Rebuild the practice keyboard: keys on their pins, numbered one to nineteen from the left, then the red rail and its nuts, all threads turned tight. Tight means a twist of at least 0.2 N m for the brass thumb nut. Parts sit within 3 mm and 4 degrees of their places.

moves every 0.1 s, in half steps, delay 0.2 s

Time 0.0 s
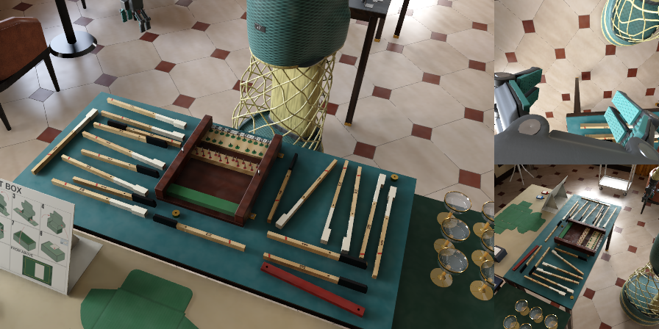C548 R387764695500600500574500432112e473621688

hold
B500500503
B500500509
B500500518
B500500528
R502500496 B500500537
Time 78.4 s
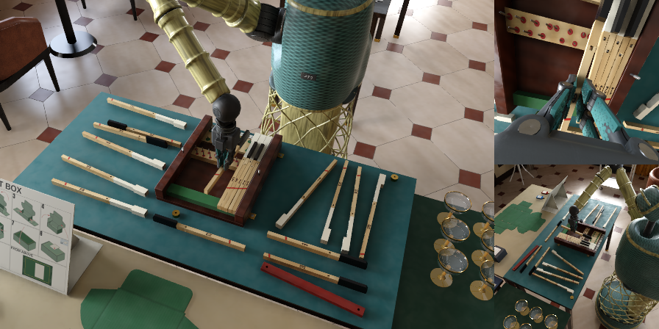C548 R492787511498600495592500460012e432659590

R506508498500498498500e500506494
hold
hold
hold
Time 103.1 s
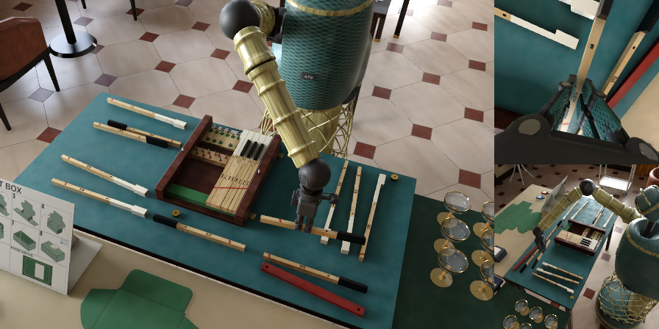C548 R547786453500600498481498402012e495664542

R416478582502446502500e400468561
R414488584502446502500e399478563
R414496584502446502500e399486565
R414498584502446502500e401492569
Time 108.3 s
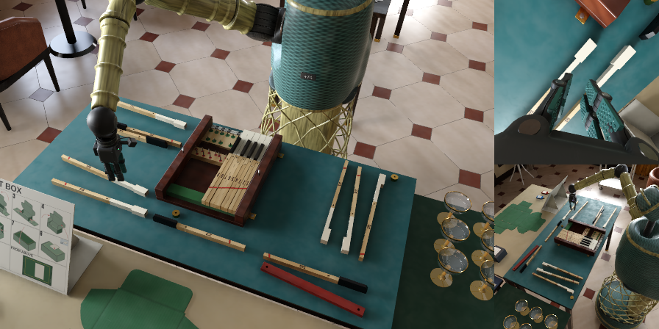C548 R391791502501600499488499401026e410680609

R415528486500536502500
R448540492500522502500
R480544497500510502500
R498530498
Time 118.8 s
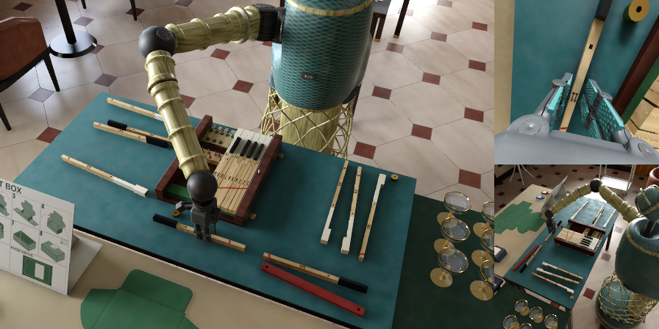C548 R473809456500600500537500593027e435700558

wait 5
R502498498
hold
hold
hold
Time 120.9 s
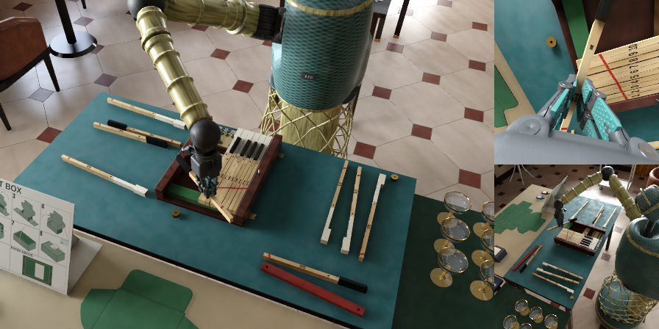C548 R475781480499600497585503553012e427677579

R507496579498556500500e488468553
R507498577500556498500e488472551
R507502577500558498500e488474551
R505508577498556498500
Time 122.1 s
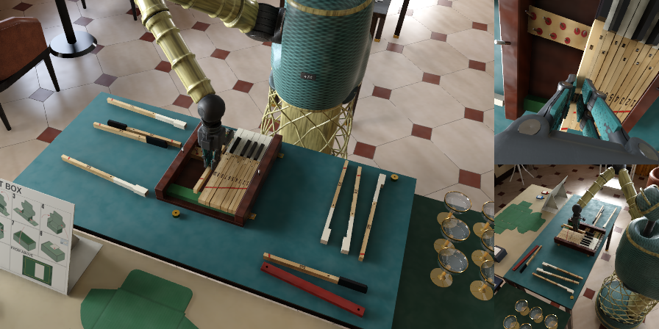C548 R477790516499600495593499463012e421665601

R500506500
R500516502
R502520500
R502518500
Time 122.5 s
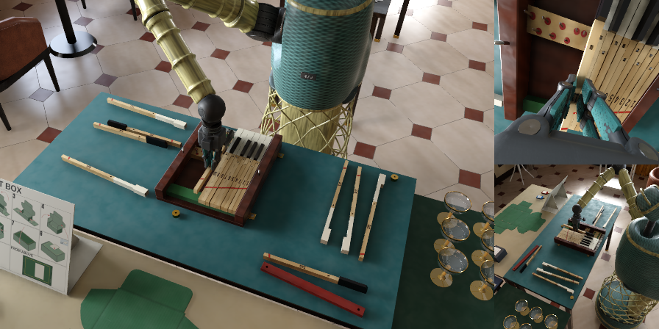C548 R477791516499600495593499463012e421665601

R502510500
hold
hold
R500510500
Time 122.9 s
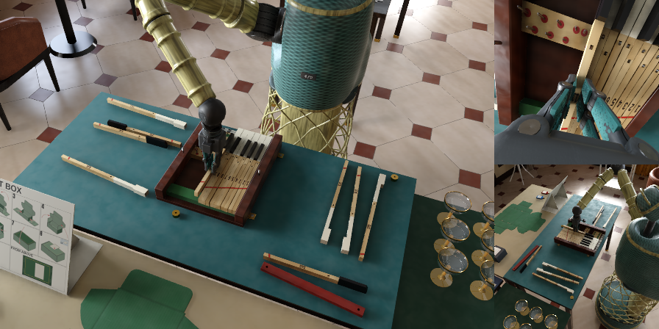C548 R478794516498600495593499463012e422666599

R500520500500500500510
R500514500500500500507
R500504500
Re494508502
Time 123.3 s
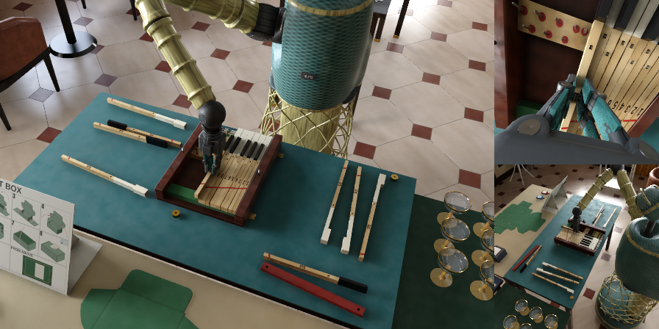C548 R478797516499600495593499463019e422667598

R504496500500498500507
R510480499500492500500
R522462496500484500500
R551460489502466502500
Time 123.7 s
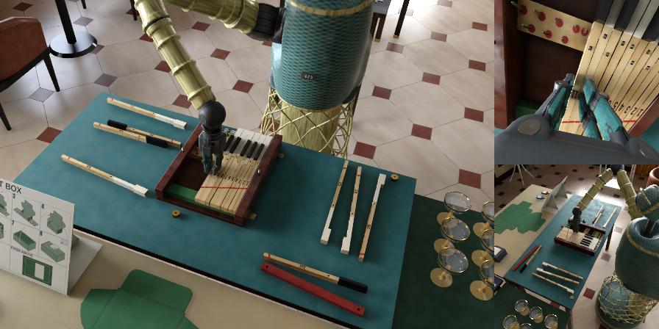C548 R478796517499600495594499465024e421668598

R577468485504444502500e529490460
R600480479504428502500e534498442
R612486478502418502500e543500431
R620492478502412504500e552504419
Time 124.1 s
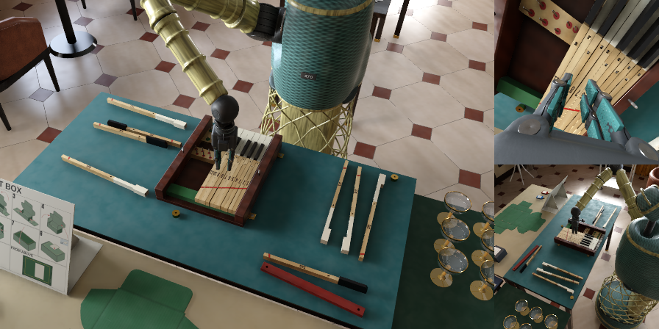C548 R493788513499600496600501504026e427664591

R622496476504412502500e554510417
R620498474504412502500e556514420
R618500476502412500500e557518422
R618502476502412500500e559522422
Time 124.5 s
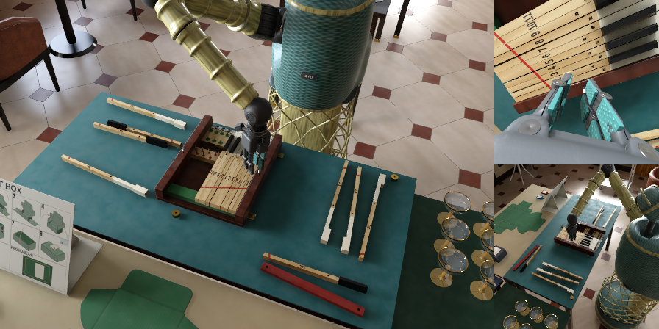C548 R520787509498600497576504565026e440666573

R620500476502410500500e563526422
R622500474504410500500e567530424
R622502476504412500500e571532427
R618502478502412500500e575534431
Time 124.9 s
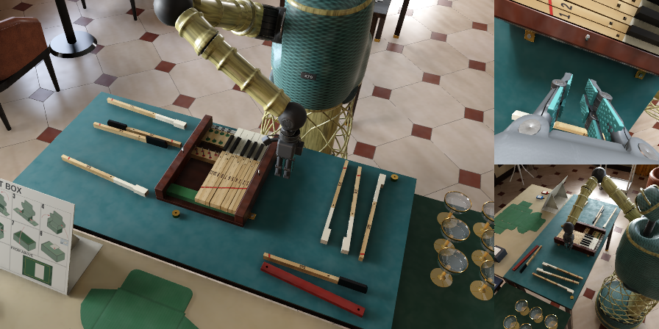C548 R542787504499600497526503596026e451669560

R618500476502412500500e575536435
R618502476502414498500e576538439
R616508476502414498500e578544441
R612512478500416498500e578548445
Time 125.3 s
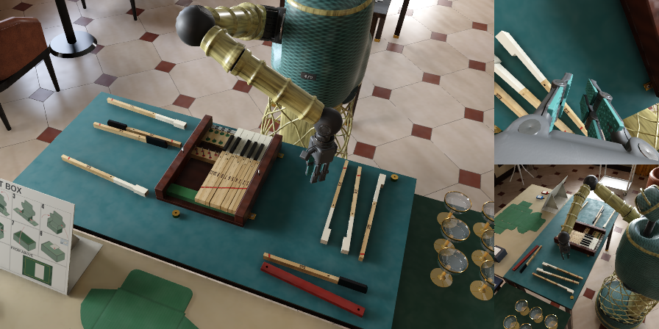C548 R572787499499600499454500589026e472678542

R608518479500420498500e580550449
R595530482502430500500e575552455
R581542484502440500500e567552462
R553548488500460498500e546546473
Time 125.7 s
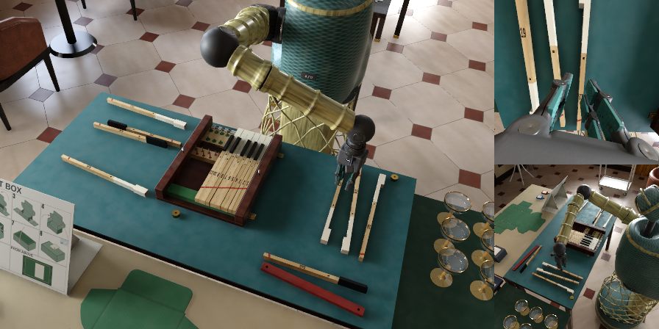C548 R595791495499600500412499547026e490689530

R524548494498480498500e521536483
R506530498498492498500
R502510500
hold
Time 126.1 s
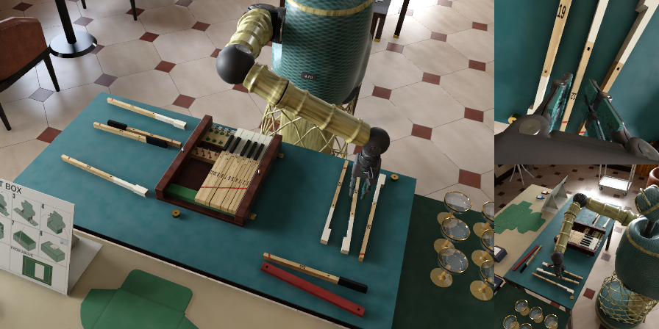C548 R603800493500600500404500528026e497697526

hold
R496500500
hold
R500508506
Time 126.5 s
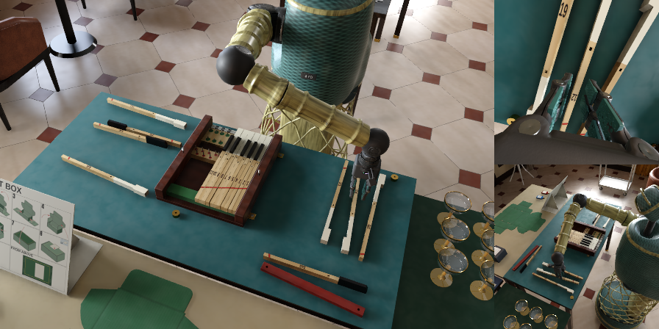C548 R603800493500600500404500528026e497697526

R501526516500502500500
R499538518
R497540510
R500528504e504518494
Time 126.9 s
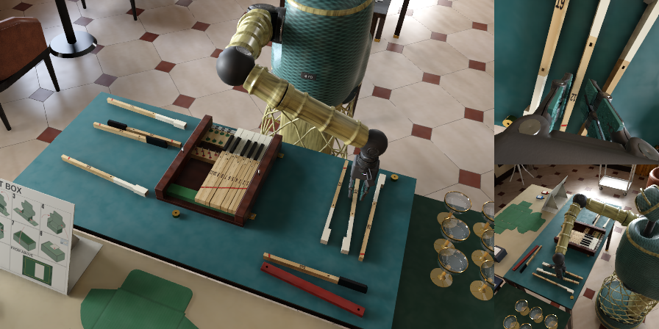C548 R603804495500600500404500529026e497698526

R502514502e502514496
hold
hold
R500498500500500500474
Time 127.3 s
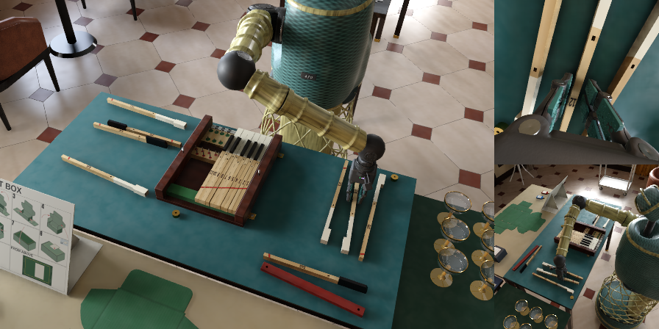C548 R602809496500600500404500529026e498701525

hold
hold
hold
hold
hold
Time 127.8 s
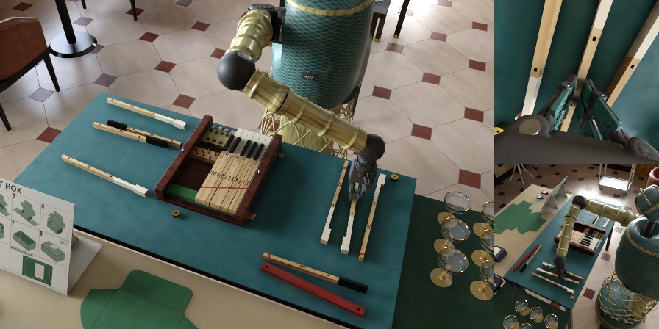C548 R602809496500600500404500529012e498701525

R498476500
R496448502500504500500e489468511
R484422505500514500500e475456518
R465412508500524502500e460444527
R445420510498538500500e447438536
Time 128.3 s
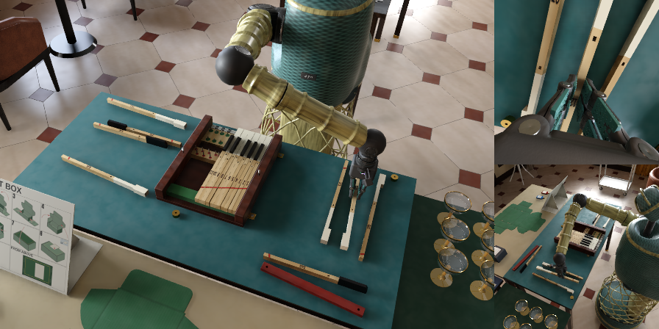C548 R602801496501600500405501532012e496697526

R429438515498550500500e439440542
R423458517500556500500e439452540
R423468515500558500500e439456542
R421480515500558502500e441464542
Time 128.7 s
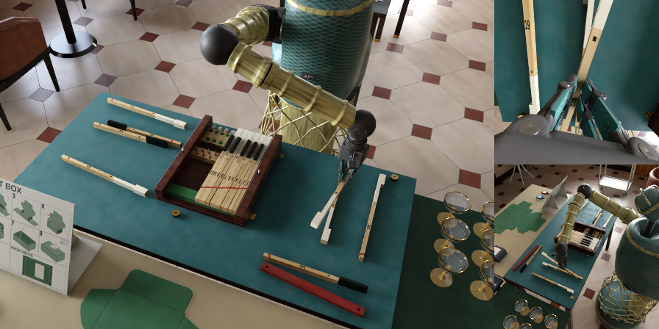C548 R589786499501600499419501559012e485685534

R419486514500558502500e443468542
R421492517498558500500e445470542
R423496517498556500500e445472544
R423498515498556500500e451474545
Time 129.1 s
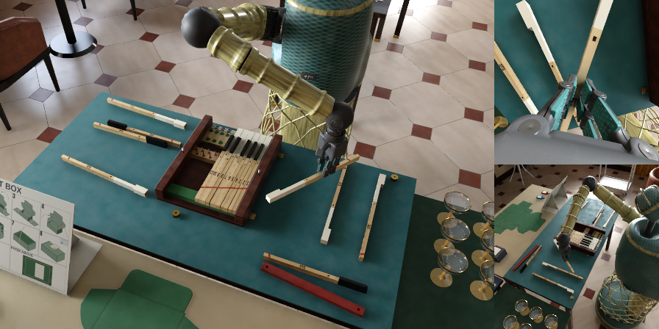C548 R569782502500600498457502590012e468675545

R423498515500556500500e451476545
R423498515500556500500e453478545
R421498517498556502500e455480547
R423498517498556502500e455480549
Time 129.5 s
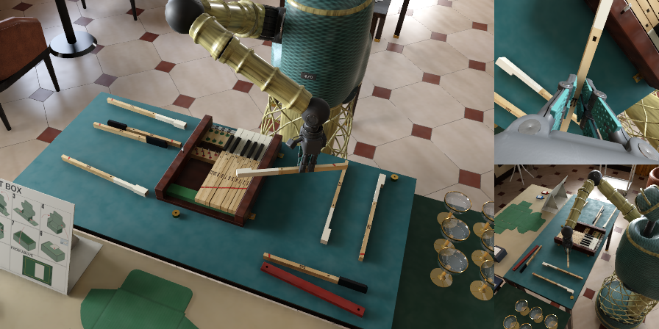C548 R552782505500600497499503600012e457670555

R423498515498556500500e456482551
R423500515500556500500e456484551
R423500517500558500500e458486551
R425498517498556500500e460484553
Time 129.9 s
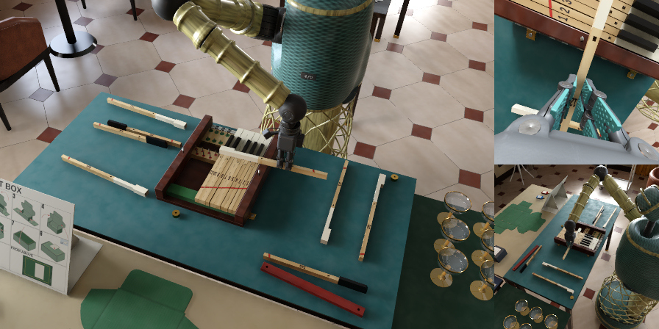C548 R537782508500600496536503593012e449667564

R425498515498556500500e460488553
R423498515498556500500e460490555
R421500517498556500500e462490556
R421498517498556500500e464492556
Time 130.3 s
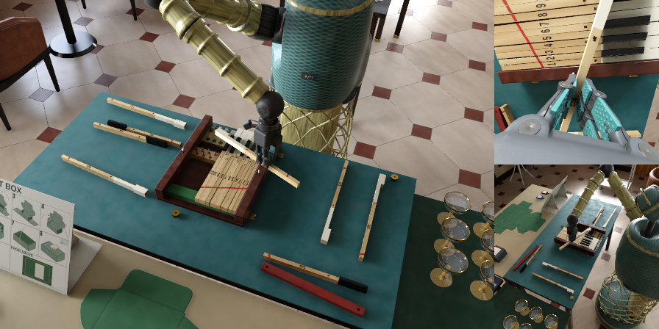C548 R520782511499600496572503569012e439664575

R425500515500556498500
R425502515500558498500
R423502517498558500500e468498556
R423502517498556500500e468502556
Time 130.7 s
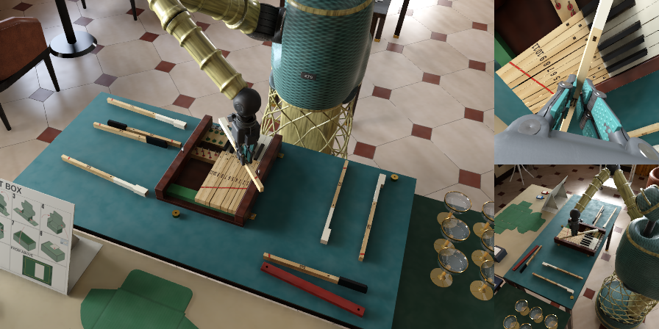C548 R503782515500600496595502532012e430663588

R423504517498556498500e470502556
R425510515498554498500e472506550
R431514513498550500500e477506541
R447520510500540500500e484508525
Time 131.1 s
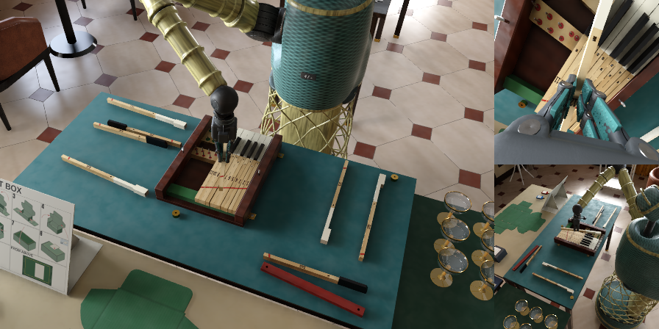C548 R484783518500600494599499485012e421664603

R466522506500526500500e491508509
R484516503500514502500e496504502
Re500502498
hold
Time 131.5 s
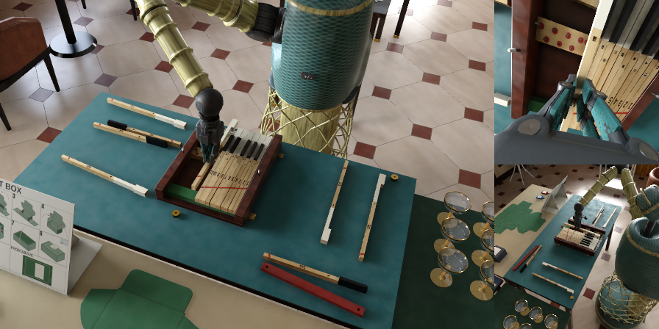C548 R475788520499600494593499463012e418666607

R500498500
hold
hold
R500506500500498498500
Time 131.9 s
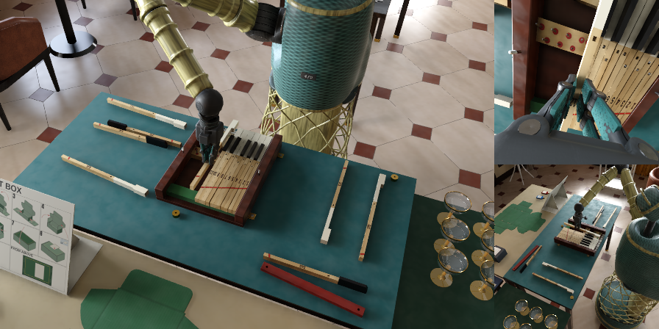C548 R475788520498600494593500463012e418666607

R500514500
R498520500
R500524498
R502522500
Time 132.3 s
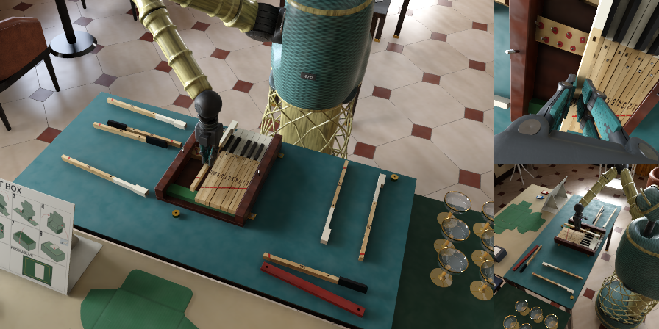C548 R475790520499600494593499464012e418667606

R502518500
hold
R500502500
hold
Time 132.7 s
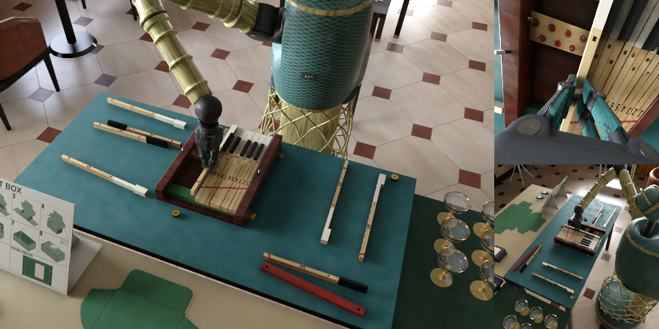C548 R475794520499600494593499464012e418668604

hold
R502510500
R502518500500500500510
R500514500500500500507
hold
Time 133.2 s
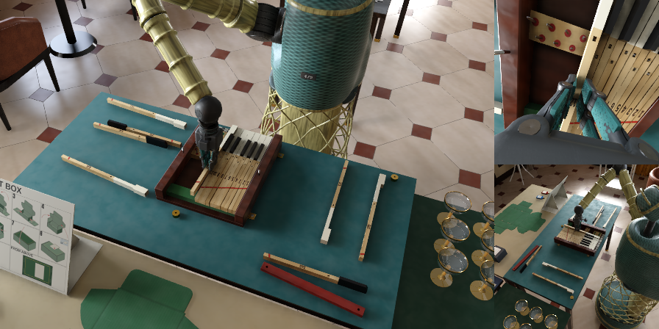C548 R475795520499600494593499464012e419668603

hold
R502498500500498502507
R510482499500494502500e502496504
R522464496500486500500
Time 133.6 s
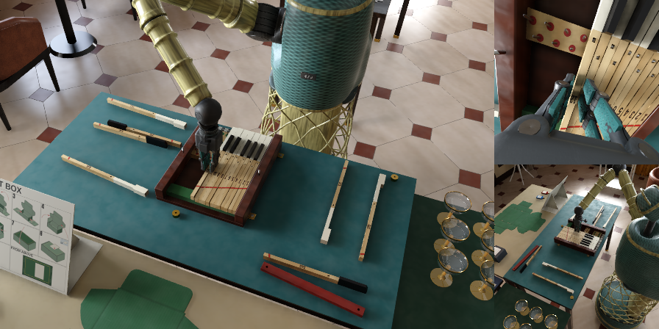C548 R475797520499600494593498464019e419668602

R545460493502466502500
R569468489502446504500e524484466
R591478482504428504500e530492446
R604486481504418502500e539496432
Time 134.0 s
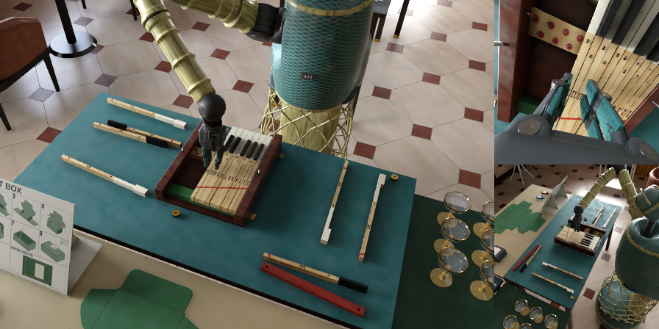C548 R482790519499600494598500482026e422665600

R605492483504416502500e543498429
R609494483504414502500e545504425
R610498481502414502500e547508425
R608500479502416500500e549512425
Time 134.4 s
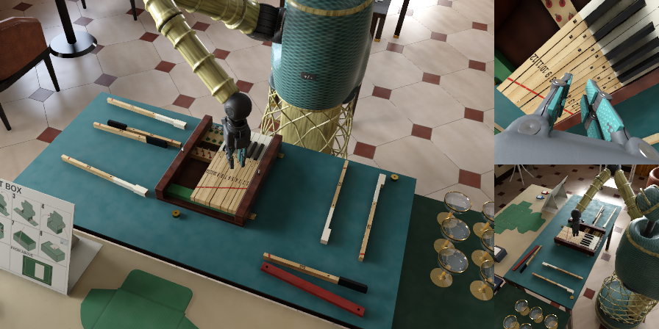C548 R504787515498600496591503542026e432665584

R608500481504414500500e551516425
R608500481504414500500e555518428
R610500481502416500500e557520430
R608500481502416500500e559524430
